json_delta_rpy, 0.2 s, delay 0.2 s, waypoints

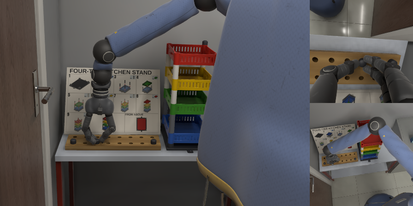R 778 199 42, 2 5 -100, 40 91 6, 9, tips 0 -17 175, 15 15 177, -15 15 177. Camera -477 667 641, 82 -47 -31, -48 -87 5

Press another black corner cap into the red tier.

{"arm": {"position": {"x": -0.6, "y": -1.0, "z": 21.7}, "rotation": {"roll": -0.3, "pitch": 0.1, "yaw": 0.0}, "grip": 0.00, "thumb": {"thumb_x": 0.0, "thumb_y": 26.4, "thumb_z": -13.9}, "index": {"index_x": 0.0, "index_y": -22.2, "index_z": -10.3}, "middle": {"middle_x": 0.0, "middle_y": -20.3, "middle_z": -9.4}}}
